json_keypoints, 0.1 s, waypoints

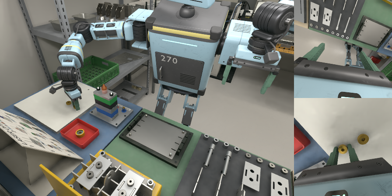R 440 -456 12, 0 0 -100, -40 -92 -1, 30. L 371 290 342, 0 0 -100, 0 -100 0, 110. Base. Camera 950 191 648, -73 -31 -61, -42 91 3
{"right": {"points": [439.0, -456.8, 132.2, 449.5, -433.3, 12.4, 429.6, -479.1, 12.0]}, "left": {"points": [370.6, 290.2, 462.2, 371.0, 225.0, 342.3, 370.8, 355.0, 342.1]}, "base": [0.0, 0.0, 0.000]}

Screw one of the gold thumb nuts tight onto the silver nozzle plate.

{"right": {"points": [438.4, -456.7, 132.5, 448.9, -434.9, 12.7, 430.3, -478.0, 12.4]}, "left": {"points": [370.5, 290.1, 462.0, 370.7, 225.1, 342.0, 370.5, 355.1, 342.0]}, "base": [0.2, 0.0, 0.000]}
